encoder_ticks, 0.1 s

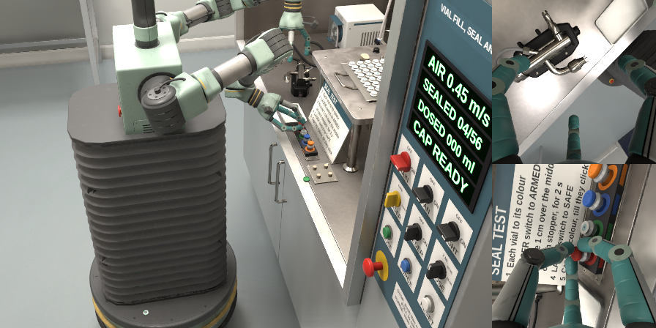R joints 104 -22 -134 106 -161 126 122, 492 8 47, 81 -43 -40, -30 27 -91, 12, tips 0 -8 146, 15 5 146, -17 6 146. L joints 83 46 -62 82 -137 137 -121, 533 296 146, -7 -23 -97, -28 -93 24, 121, tips 0 68 147, 59 -34 147, -59 -34 147. Torso joints 252. Base. Camera -28 -1459 1093, 18 76 -62, 98 -22 1
3234,1793,523,3251,214,3487,3437,12,0,-8,146,15,5,146,-17,6,146,2992,2577,1345,2985,492,3609,670,121,0,68,147,59,-34,147,-59,-34,147,252,0,0,2048

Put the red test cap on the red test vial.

3228,1792,519,3248,212,3485,3439,0,0,-9,147,9,6,144,-12,7,144,2992,2576,1345,2983,492,3609,669,120,0,69,146,59,-33,147,-59,-35,147,252,0,0,2048
